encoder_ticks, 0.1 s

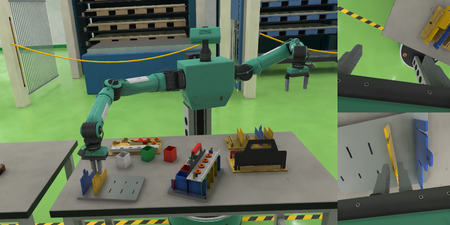R joints 104 67 -123 53 -72 77 6, 586 -735 103, 0 1 -100, -39 -92 0, 15. L joints 14 109 2 125 115 -93 34, 377 437 312, 0 0 -100, 0 -100 0, 110. Torso joints 649. Base. Camera 1841 -678 815, -91 21 -34, 25 97 -5
3229,2805,643,2651,1223,2925,2111,15,2212,3294,2074,3470,3361,993,2429,110,649,0,0,2048

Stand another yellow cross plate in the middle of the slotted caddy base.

3280,2826,647,2705,1191,2961,2143,15,2213,3293,2074,3471,3361,993,2430,110,649,0,0,2048
